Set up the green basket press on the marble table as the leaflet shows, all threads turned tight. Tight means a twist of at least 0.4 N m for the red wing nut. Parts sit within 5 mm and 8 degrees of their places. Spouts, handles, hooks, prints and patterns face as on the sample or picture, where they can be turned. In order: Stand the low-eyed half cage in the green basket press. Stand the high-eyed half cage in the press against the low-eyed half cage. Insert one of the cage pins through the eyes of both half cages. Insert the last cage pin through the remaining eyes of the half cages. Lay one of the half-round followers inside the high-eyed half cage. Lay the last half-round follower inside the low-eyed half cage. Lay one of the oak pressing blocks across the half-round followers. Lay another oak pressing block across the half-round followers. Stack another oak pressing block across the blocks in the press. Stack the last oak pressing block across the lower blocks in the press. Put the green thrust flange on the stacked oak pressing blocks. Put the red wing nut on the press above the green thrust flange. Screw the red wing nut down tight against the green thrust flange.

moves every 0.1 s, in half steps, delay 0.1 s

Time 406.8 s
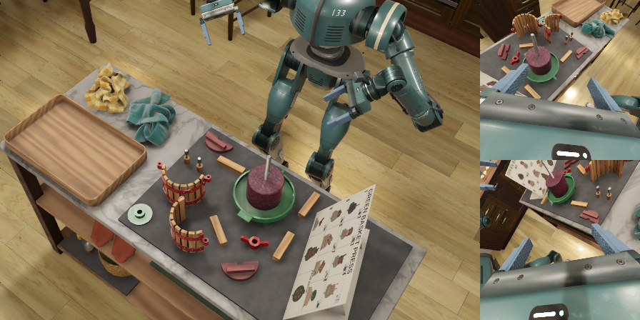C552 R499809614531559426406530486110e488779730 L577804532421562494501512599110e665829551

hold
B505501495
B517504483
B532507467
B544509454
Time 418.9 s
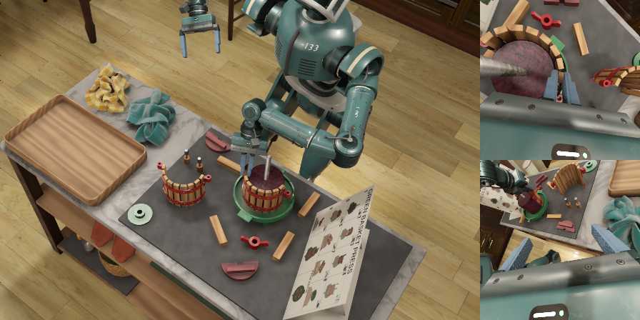C552 R478820607511559420405530509110e495790722 L518852504492587451401499514010e588807497

hold
L500500500500502500512
hold
L500500500500500500500
hold
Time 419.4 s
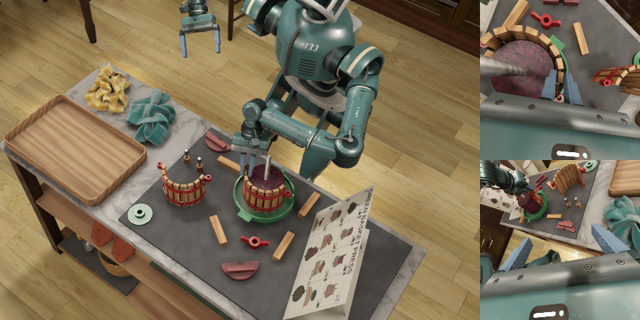C552 R478820607511559420405530509110e495790722 L518852504492587451401499515022e589807497

R494502491502502499460 L500490500
R485506475502506501460 L501472502e499476498
R471512452505512503460 L501456502502504499518
R457518429509518504460 L500444500502514499500
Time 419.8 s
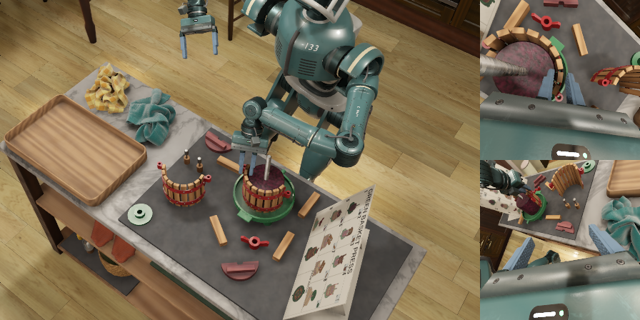C552 R476821604510560421405530511097e492791720 L518849504492587451401499515022e588805497

R449522414509522504460 L499436498504524499500
R443522407509524504460e385596392 L499432498504530499500
R440522406509526504466e403596372 L501434496503534497500
R442524406512526505500e423578365 L506444490503534497500
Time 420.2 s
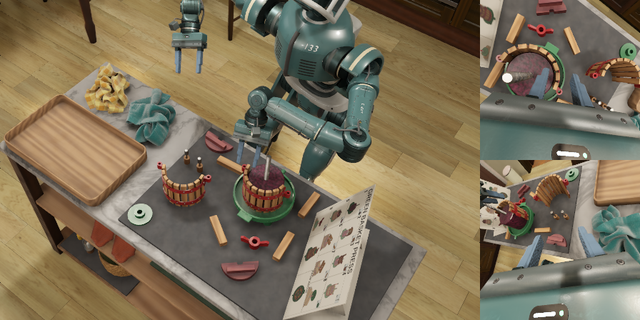C552 R464826584494566425408526530056e463809694 L518833504483588456406499534040e594796496

R447526406512526505500 L514460482506534498500
R451524405513526503500 L520476472505536497500
R458524403513526503500 L526488466503536497500
R472528400513528503500 L531500461503534497500
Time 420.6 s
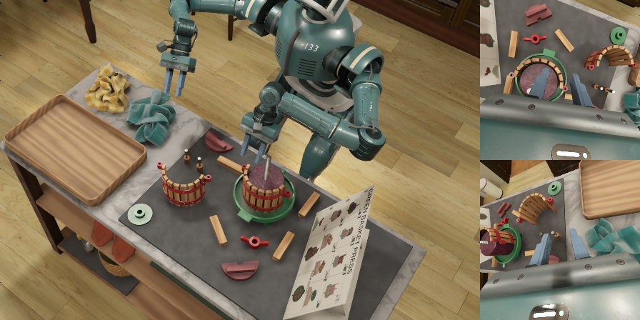C552 R452831563479573434415520549036e454820664 L521826500474590465419499558040e605795495

R492528399513528503500 L536512455503534495500
R511528400515528502500 L539520451503536495500
R529526404515528502500 L540524448503536495500
R542524408513526501500 L541526450503536495500
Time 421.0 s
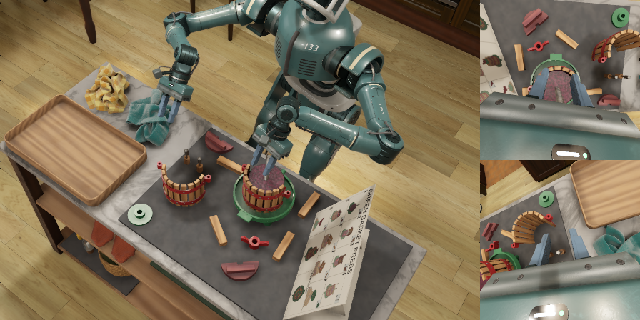C552 R451837544468578446426515566036e454822641 L528828491469591474434500575040e616798494

R551524412513524501500 L539530453503536495500
R554524414512524499500 L538534457503534495500
R556524413510524499500 L532534463501532496500
R556524415510524499500 L524534473501530496500
